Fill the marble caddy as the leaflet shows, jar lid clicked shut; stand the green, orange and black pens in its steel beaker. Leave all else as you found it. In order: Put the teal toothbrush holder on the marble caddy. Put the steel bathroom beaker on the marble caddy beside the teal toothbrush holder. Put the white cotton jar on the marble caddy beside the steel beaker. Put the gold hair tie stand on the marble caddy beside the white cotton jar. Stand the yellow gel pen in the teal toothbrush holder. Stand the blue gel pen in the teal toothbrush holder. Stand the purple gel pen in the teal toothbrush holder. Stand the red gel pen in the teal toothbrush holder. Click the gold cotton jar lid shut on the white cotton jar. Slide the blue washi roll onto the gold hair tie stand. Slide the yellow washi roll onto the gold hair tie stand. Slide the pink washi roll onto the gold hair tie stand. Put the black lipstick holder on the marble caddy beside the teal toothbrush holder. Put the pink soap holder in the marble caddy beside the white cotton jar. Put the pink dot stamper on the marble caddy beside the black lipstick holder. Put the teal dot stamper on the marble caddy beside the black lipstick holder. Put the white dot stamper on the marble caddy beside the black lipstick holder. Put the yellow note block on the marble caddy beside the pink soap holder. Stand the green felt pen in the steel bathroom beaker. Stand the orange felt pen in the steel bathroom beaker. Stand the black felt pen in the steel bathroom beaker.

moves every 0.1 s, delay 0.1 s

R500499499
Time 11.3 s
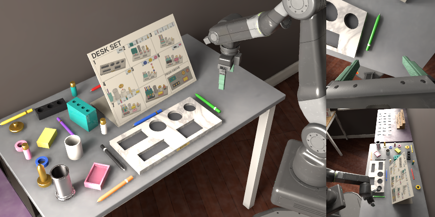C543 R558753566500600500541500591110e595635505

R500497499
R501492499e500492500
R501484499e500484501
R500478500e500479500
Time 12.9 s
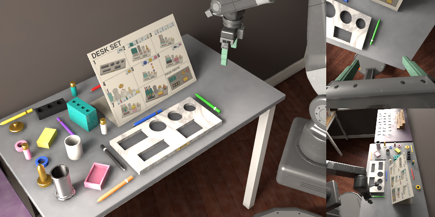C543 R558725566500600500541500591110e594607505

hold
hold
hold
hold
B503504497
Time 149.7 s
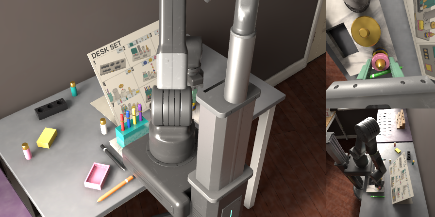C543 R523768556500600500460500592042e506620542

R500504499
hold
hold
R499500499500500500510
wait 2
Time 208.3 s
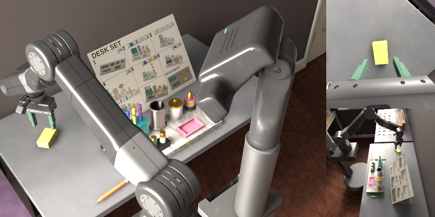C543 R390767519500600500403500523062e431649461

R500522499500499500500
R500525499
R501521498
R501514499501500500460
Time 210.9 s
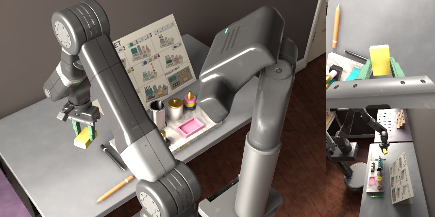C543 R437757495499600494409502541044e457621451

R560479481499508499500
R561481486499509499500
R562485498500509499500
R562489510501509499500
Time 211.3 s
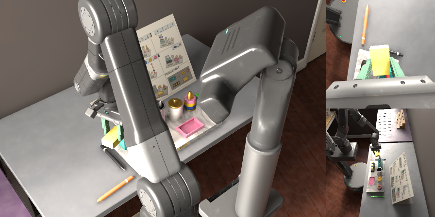C543 R463749490499600493415503553044e474612446

R561494521502509499500
R559497529503508499500
R557500534503508499500
R556504536503509499500
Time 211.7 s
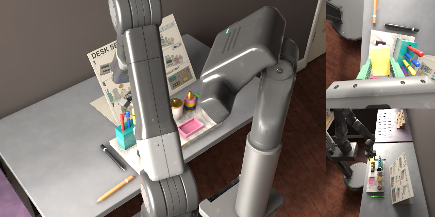C543 R489747501498600496423501563044e487612451

R554510537503509499500
R551516538502509498500
R546526536502508498500
R540534533502507499500
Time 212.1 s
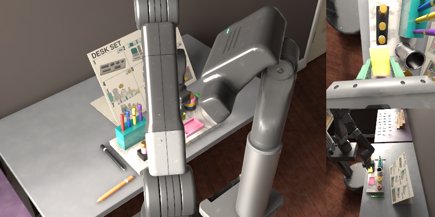C543 R510755516499600499432500573044e497620466

R531534526501506499500
R523530519501505499500
R515522514501503499500
R509514509501502499500
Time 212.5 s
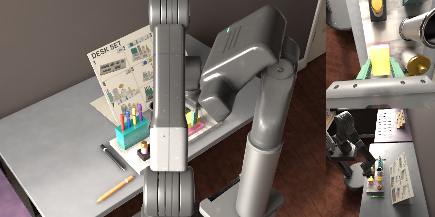C543 R521768526500600500437500578044e503631478

R504506504
R502501500
hold
R500499499
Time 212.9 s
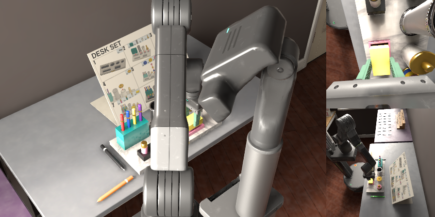C543 R522770527501600500438500578044e504633480

hold
hold
R499499499
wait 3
R499500498500500501500
R499501498499499501500
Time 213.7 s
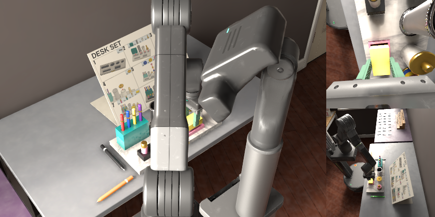C543 R522770527500600500438500578044e504633480

R499502498499499501500
R499503498
R500504498
R500505499
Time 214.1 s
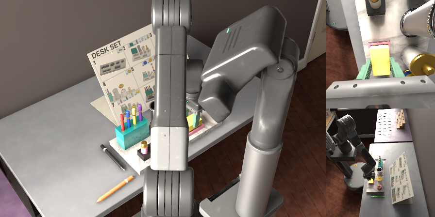C543 R522771526499600499437500578044e504634481

R500505499
R500505499
R500504499501500500510
hold
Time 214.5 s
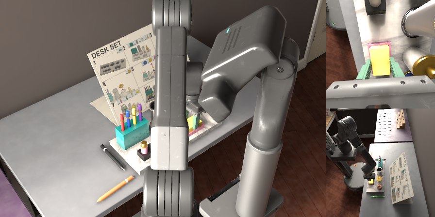C543 R522774527499600499437500578044e504636483

R500499498500500500500
hold
hold
hold
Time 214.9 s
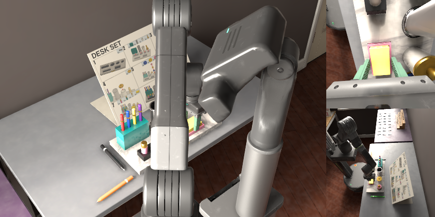C543 R522774526499600500437500578054e504636483

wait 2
R500492499
R500482499500501500500
R500469500500509502500
R501458502501518504475
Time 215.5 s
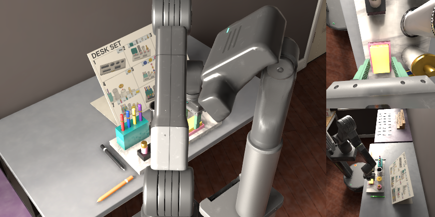C543 R522769526499600499439500579054e504631478

R505453506501525506500
R510454510500529508500
R517464517500532508500
R523475522501532508500
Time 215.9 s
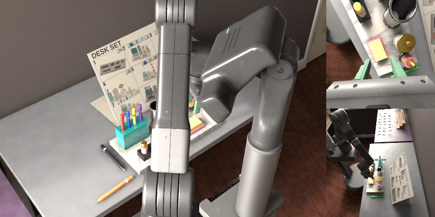C543 R525750530489599503475494597030e509623469

R526489526501532508500
R528501528501532508500
R529510528501532508500
R529516527501532507500
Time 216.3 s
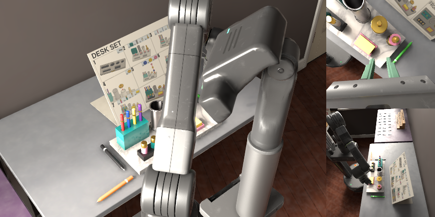C543 R537747542481598511524493597029e519629474

R526524525501532507500
R523530523501530507500
R517534516501526506500
R511533510502520505500
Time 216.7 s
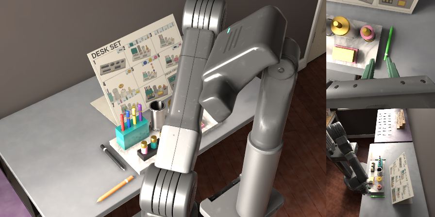C543 R548758553478595522566498575029e527640482

R504525504502513503500
R502516501501508501500
R500507499
hold
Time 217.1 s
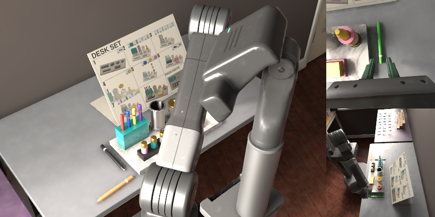C543 R550769555479594527578500562029e529645485

R500499499500500500500
hold
R500501499
R499507499
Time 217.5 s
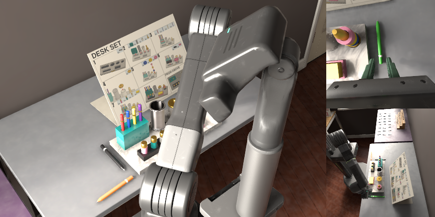C543 R550769555479594527578500562029e529645485

R499514498
R500521498
R500525499500500500500
R500522499
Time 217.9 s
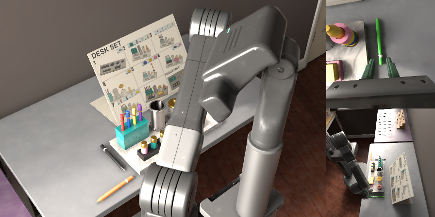C543 R550776555479594527578500562029e530651489

R500514499500500500471
R500507499
R500503499
hold
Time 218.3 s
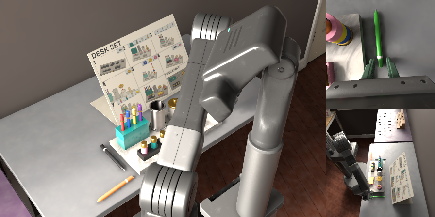C543 R550782555479594527578500562012e531654490

hold
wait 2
R499493499
R499484498499501501500
R496471497496508505500
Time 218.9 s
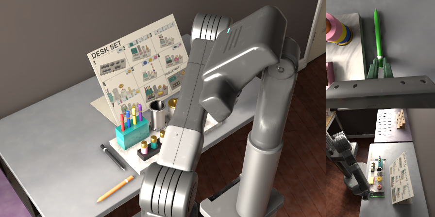C543 R550781555479594526578501562011e530652489

R491463496492516510500
R485461494490521513500
R481462493488523515500
R479465493487525517500
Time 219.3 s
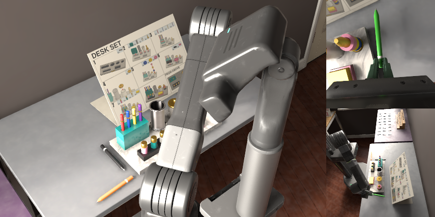C543 R545766554470593522590520539011e528643484

R477467493487526517500
R477470493487525517500
R476472492487525517500
R477474493487526517500
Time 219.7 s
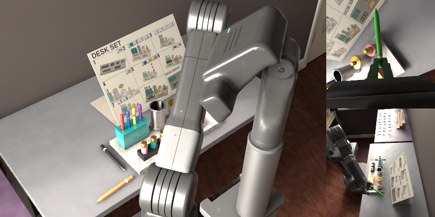C543 R536752551455588518589546497011e527637479

R477474493487526517500
R477475493487525517500
R477476494487525517500
R477477494487526517500
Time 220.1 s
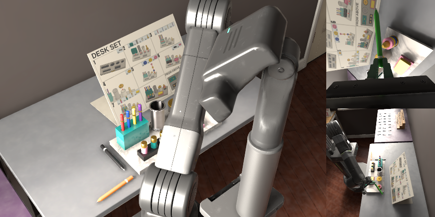C543 R526741548442578522565561455011e526631474

R477477495487526517500
R477477494487526516500
R477477494487526516500
R476477494487525517500
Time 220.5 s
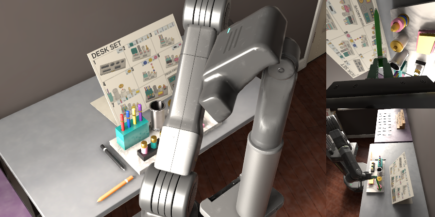C543 R515731546435568532525560424011e523624467

R476478494488525517500
R476478494488526516500
R475478494487526516500
R473479493487525517500
